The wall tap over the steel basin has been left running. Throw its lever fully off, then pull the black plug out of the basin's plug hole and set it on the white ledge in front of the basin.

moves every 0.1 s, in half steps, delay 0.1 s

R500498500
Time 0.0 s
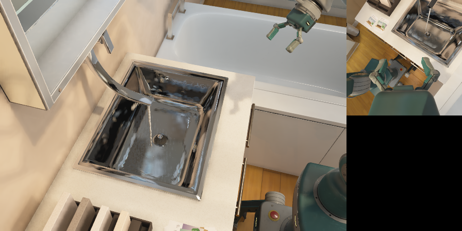C550 R572630421439568459460518590070

R493500501501502503500
R478502504502504505500
R454506509504508509500
R428512516504514514497
R411516518507518517500
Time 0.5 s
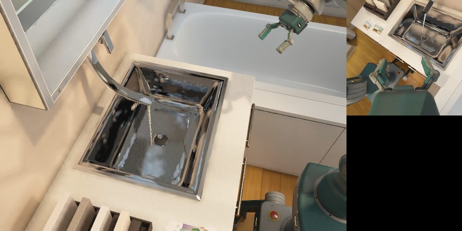C550 R564632423434566463463515592069

R403516520508518518500
R402516522507520520500
R402516522507520520497
R403518520507520520500
R401516519509520521500
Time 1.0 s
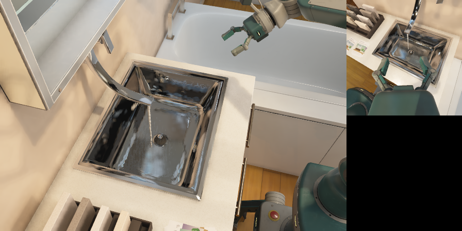C550 R538637429419555480478504597064

R402516522509520521500
R402516522507520520497
R402516522507520520500
R403516520507520520500
R403516520508520523500
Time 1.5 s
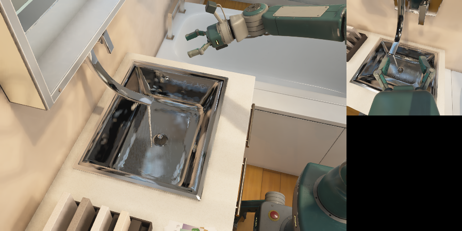C550 R510642435409541498496494600061

R403516520508520523497
R403514520507520520500
R403514520507520520500
R406514522507520520500
R409516521507520520500
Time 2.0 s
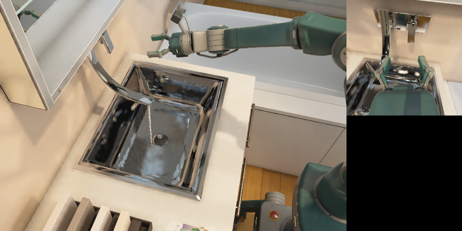C550 R483648441404523517515488598058

R428512516508516515500
R451506510505510512497
R476498507502506508500
R492498502
hold
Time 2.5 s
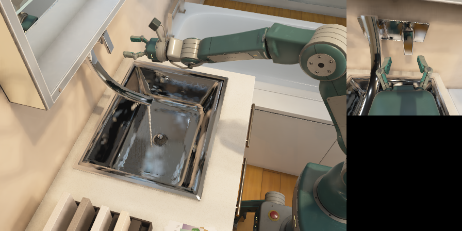C550 R469651444405512528526486596055

hold
hold
hold
hold
hold
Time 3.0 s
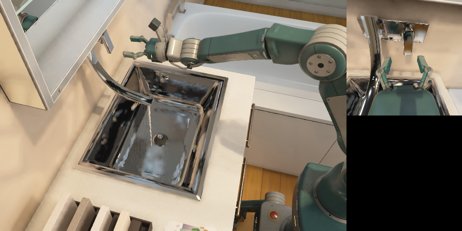C550 R469651444405512528526486595055

R503494499
R503492499
hold
R503496499
hold
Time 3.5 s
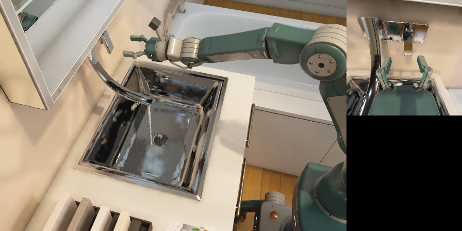C550 R469650444405512528526486595055

hold
R502498501
R492506507
R479514514
R466524520
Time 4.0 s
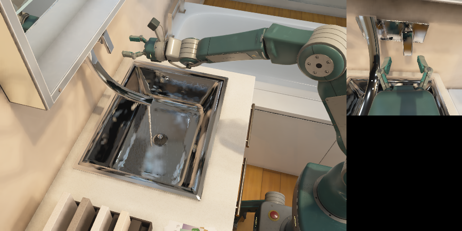C550 R467652445405512528526486596055

R457530525
R456524522
R462512516
R469504511
R476500507
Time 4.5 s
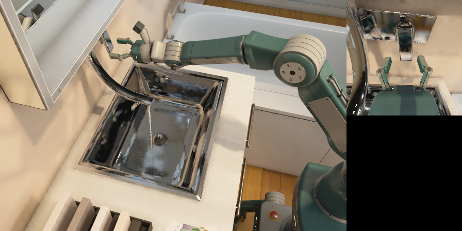C550 R456658451405512528526486596055

R487498502
R498496499
hold
R503496499500500500460
R502496501500500500460
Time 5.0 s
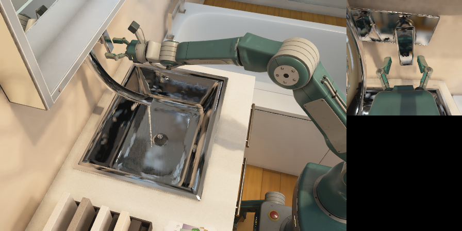C550 R453658451405512528526486595055

R502496501500500500460
R503496499500500500460
R500496496500500500467
hold
hold
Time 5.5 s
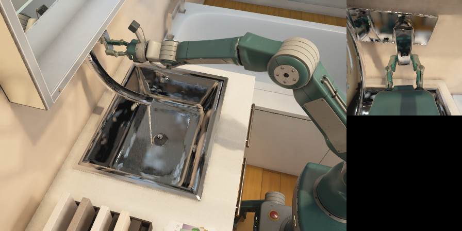C550 R453658452405513528527487595032

hold
R499498493494500503500
R499498490486498506500
R497498485476498507500
R496498482468498508500
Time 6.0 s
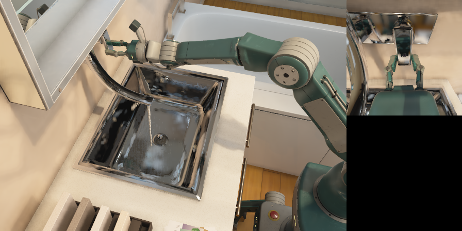C550 R453658451405512528527495596032

R495496479467498507500
R495496479466498509500
R495496479467498510500
R495494479467498510500
R495494479467498510500
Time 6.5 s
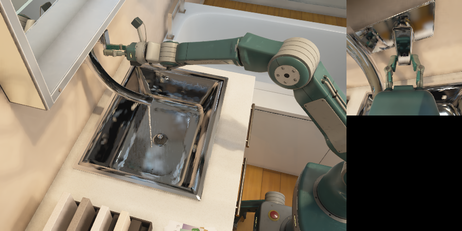C550 R452658448404512524527528592032

R495492479467498510500
R494492478466498509500
R494490477466498509500
R494490477467498510500
R495490479467498510500
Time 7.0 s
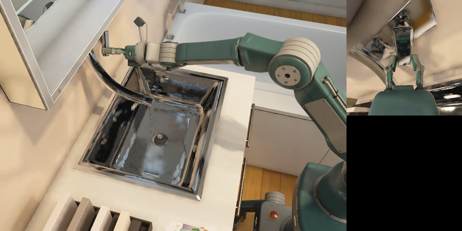C550 R452656446403510521523558578032

R495490479473498508500
R496492482481498506500
R496490482486496506500
R496490482
hold
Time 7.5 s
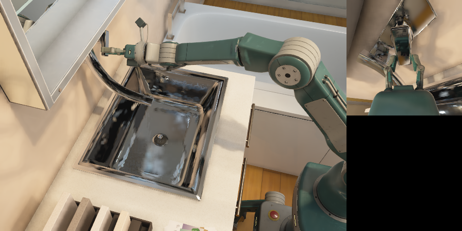C550 R451656445402509519520571568033

hold
R496490482494498503513
hold
hold
hold
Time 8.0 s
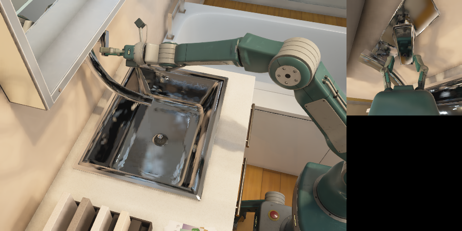C550 R451655443402509519520572567046

R509494491497498501500
R524492490501496498500
R549492485503494495500
R579494484506492489500
R591510488511490483500
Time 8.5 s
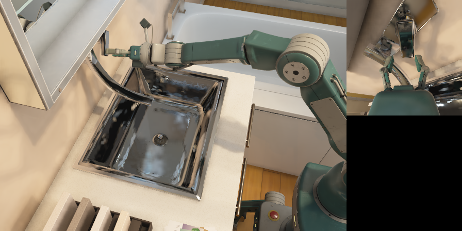C550 R458655441402511516519570568046

R586530492515486476500
R580546495517484473500
R579550497518482471500
R576550498518482471500
R573552499517482473500
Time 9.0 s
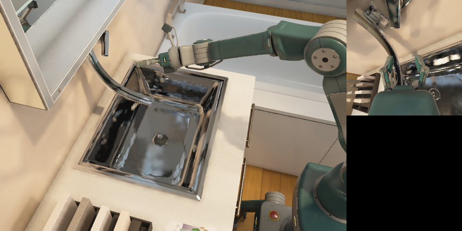C550 R480665439405532506523554581046

R572554498517484473500
R570554497518484471500
R566556495518482471500
R559562491517482473500
R550568488517484473500
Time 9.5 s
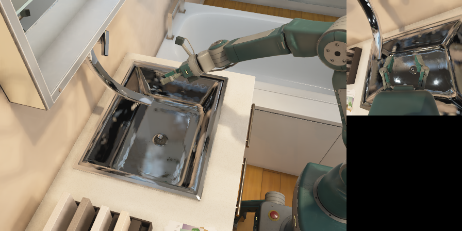C550 R498681438416554499521535591046

R538574484517484473500
R528580478517484473500
R514588474517484473500
R501594469517484473500
R490594467515486476500
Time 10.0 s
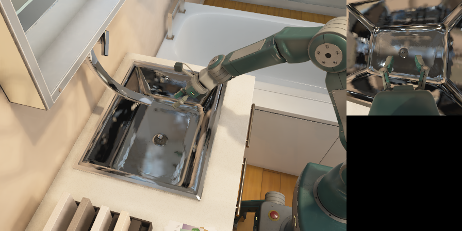C550 R506703433433574497512515598046

R483592468514486478500
R483590468514488478500
R486574472511490483500
R491550479508492489500
R496524491506496494500
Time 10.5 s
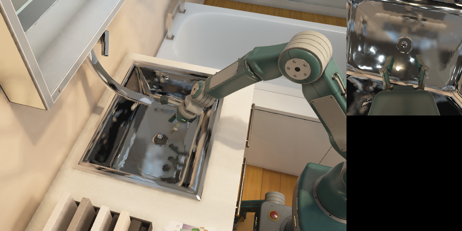C550 R501727425448586500502502600046

R500506496
R501498498
hold
hold
R496506500
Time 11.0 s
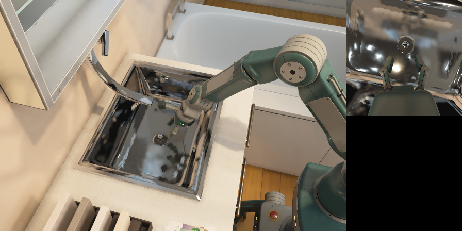C550 R501729424450587501501500600046

R487516500
R478528499
R473534499
R478534499
R482528499
